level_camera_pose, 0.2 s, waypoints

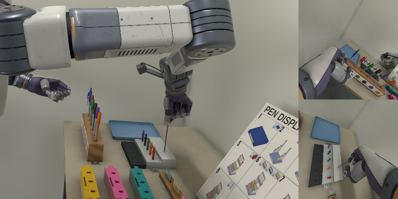R 105 342 1127, -3 100 1, 32 0 95, 3, tips 17 34 106, 18 60 108, 6 43 74, -10 40 66, -21 39 60. L -255 346 1323, 77 34 -54, -58 0 -82, 7, tips 18 -31 106, 18 -63 108, 6 -44 74, -10 -41 66, -22 -39 60. Camera 1245, 3 23 97, 99 -13 0
R526585532497600501532500595003t500500500i500500500m500500500r500500500l500500500 L436586581577534446442500418007t500500500i500500500m500500500r500500500l500500500

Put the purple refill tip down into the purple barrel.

R526586533497600501532500595003 L436586581577534445442499418007t500500501
